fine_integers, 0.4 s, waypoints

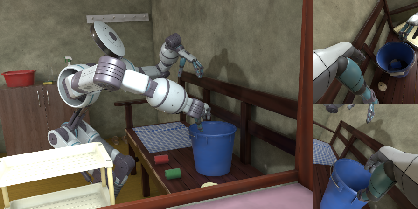R 719 98 335, -4 50 -87, -4 86 50, 70, tips 21 13 153, 30 103 155, 6 104 155. L 516 398 550, 0 0 -100, -100 0 0, 119, tips 21 14 152, 30 -130 154, 6 -130 154. Camera 1305 -1414 817, -49 84 -22, 87 49 -6
71912,9796,33536,805,-30028,-8042,6979,2146,1327,15331,2973,10329,15496,569,10362,15453,51582,39762,54999,22215,-22210,0,11900,2135,1353,15193,2994,-12958,15361,581,-13009,15449

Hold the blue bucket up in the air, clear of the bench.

72331,10561,26877,805,-30028,-8039,4170,2156,2832,15336,2969,8968,15498,572,8767,15459,51593,39748,55003,22218,-22215,-7,11900,2135,1353,15193,2994,-12958,15361,581,-13009,15449
